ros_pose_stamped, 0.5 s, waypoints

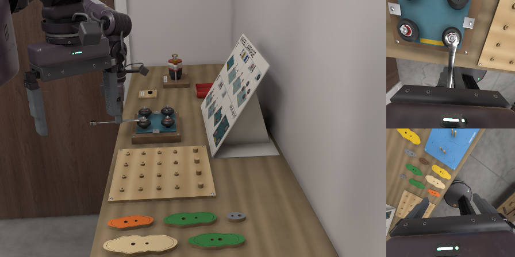R 373 -261 312, 0 0 -100, -74 -68 0, 110. L 295 352 63, 0 -1 -100, 17 -99 1, 12. Base. Camera 589 -913 571, -5 92 -39, 100 4 -2
right_pose: {position: {x: 0.3733, y: -0.2613, z: 0.3122}, orientation: {x: 0.916, y: -0.402, z: 0.000, w: 0.002}}
right_gripper: {position: 0.1100}
left_pose: {position: {x: 0.2949, y: 0.3518, z: 0.0626}, orientation: {x: 0.996, y: 0.085, z: 0.000, w: 0.003}}
left_gripper: {position: 0.0124}
base: {forward: 0.0000, left: 0.0000, turn_left: 0.000}

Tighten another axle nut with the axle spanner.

right_pose: {position: {x: 0.3735, y: -0.2613, z: 0.3122}, orientation: {x: 0.916, y: -0.402, z: 0.000, w: 0.002}}
left_pose: {position: {x: 0.2945, y: 0.3573, z: 0.0630}, orientation: {x: 0.999, y: 0.049, z: 0.000, w: -0.001}}
left_gripper: {position: 0.0004}
base: {forward: -0.0001, left: -0.0001, turn_left: 0.000}
